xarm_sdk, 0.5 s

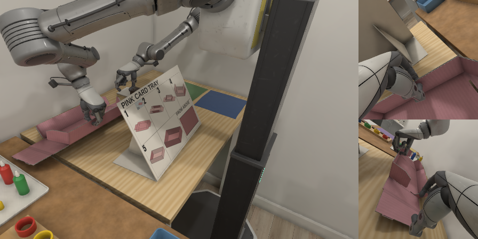R 547 -13 95, 3 25 -97, 26 93 25, 29, tips 14 19 122, 17 82 124, 7 47 80, -11 43 71. L 460 272 89, 11 0 -99, 99 5 11, 0, tips 19 -44 122, 19 -59 123, 7 -49 68, -11 -46 61. Base. Camera -196 785 630, 40 -74 -54, -86 -51 7
right.set_servo_cartesian([547.2, -13.2, 95.1, 165.4, -2.1, 164.9])
right.set_gripper_position(240)
right.move_thumb(14.5, 19.1, 122.5)
right.move_index(16.6, 82.2, 123.7)
right.move_middle(6.7, 46.8, 80.2)
right.move_ring(-10.9, 43.5, 71.2)
left.set_servo_cartesian([459.6, 272.0, 88.8, 173.8, 0.0, 92.8])
left.set_gripper_position(0)
left.move_thumb(18.7, -44.3, 121.7)
left.move_index(19.3, -58.7, 123.3)
left.move_middle(7.0, -48.8, 68.0)
left.move_ring(-11.1, -46.2, 60.6)
base.move(0.0, 0.0, 0.0)

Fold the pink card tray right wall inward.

right.set_servo_cartesian([508.0, -18.3, 75.9, 150.7, -1.5, 177.6])
right.set_gripper_position(244)
right.move_thumb(14.2, 19.2, 122.4)
right.move_index(16.4, 83.0, 123.8)
right.move_middle(6.6, 46.8, 80.3)
right.move_ring(-10.9, 43.5, 71.3)
left.set_servo_cartesian([460.3, 272.6, 88.2, 173.9, 0.1, 92.8])
left.move_thumb(18.7, -53.3, 117.6)
left.move_index(20.6, -51.2, 119.7)
left.move_middle(7.0, -48.9, 68.1)
left.move_ring(-11.0, -45.4, 61.3)
base.move(0.0, 0.1, 0.0)
